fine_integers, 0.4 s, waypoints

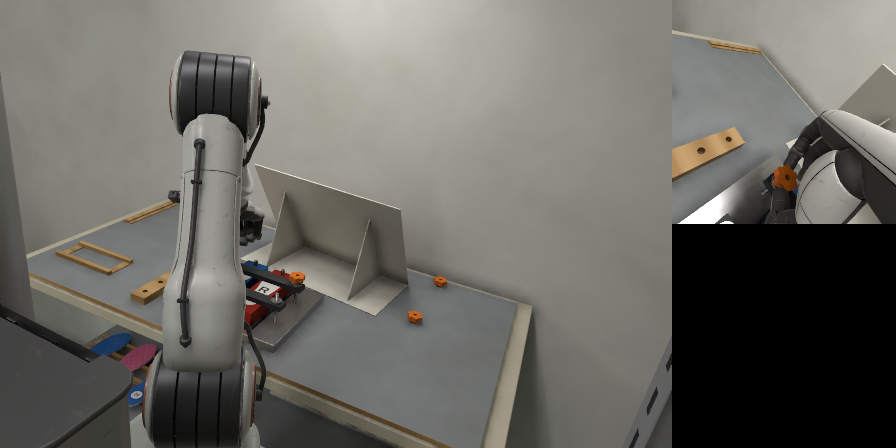R 583 360 87, 3 2 -100, 89 46 3, 14, tips 24 42 154, 25 92 156, 9 62 103, -14 57 91, -30 56 82. Base. Camera -322 -315 683, 84 37 -39, 45 -89 11
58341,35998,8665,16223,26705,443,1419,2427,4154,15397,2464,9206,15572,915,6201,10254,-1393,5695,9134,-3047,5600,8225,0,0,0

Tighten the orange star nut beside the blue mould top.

58309,36038,8714,17471,25880,498,27,2638,6302,14579,2822,7092,14640,915,6203,9532,-1384,5739,8503,-2945,5759,7683,6,-9,-1
